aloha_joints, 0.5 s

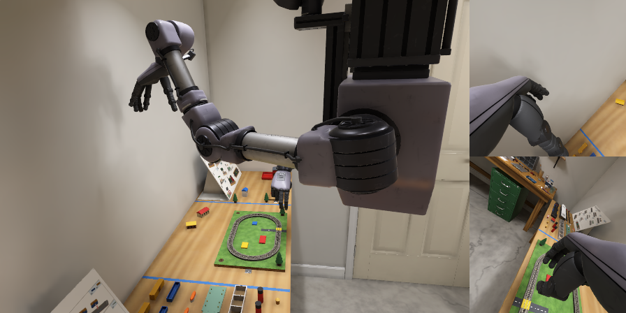R joints -17 65 113 98 -75 -80, 311 -395 1024, -1 0 -100, -7 100 0, 34, tips 15 22 124, 23 71 126, 5 71 126, -11 40 66, -27 37 59. L joints 80 -22 71 162 115 -172, 623 -33 1485, 0 0 -100, -100 0 0, 96, tips 15 12 123, 26 -105 124, 5 -106 125, -16 -106 122, -40 -102 103. Torso joints 790. Base. Camera 44 719 1606, 38 -87 -30, -92 -39 -5
[1.396, -0.388, 1.243, 2.831, 2.010, -3.006, 1.00, 0.015, 0.012, 0.123, 0.026, -0.105, 0.124, 0.005, -0.106, 0.125, -0.016, -0.106, 0.122, -0.040, -0.102, 0.103, -0.299, 1.140, 1.974, 1.709, -1.305, -1.396, 0.35, 0.015, 0.022, 0.124, 0.023, 0.071, 0.126, 0.005, 0.071, 0.126, -0.011, 0.040, 0.066, -0.027, 0.037, 0.059, 0.790, 0.000, 0.000, 0.000]

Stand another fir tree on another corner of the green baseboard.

[1.397, -0.387, 1.242, 2.831, 2.010, -3.006, 1.00, 0.015, 0.012, 0.123, 0.026, -0.105, 0.124, 0.005, -0.106, 0.125, -0.016, -0.106, 0.122, -0.040, -0.102, 0.103, -0.417, 1.362, 1.627, 1.979, -1.392, -1.996, 0.35, 0.015, 0.023, 0.124, 0.023, 0.071, 0.126, 0.005, 0.071, 0.126, -0.011, 0.040, 0.066, -0.027, 0.037, 0.059, 0.790, 0.000, 0.000, 0.000]
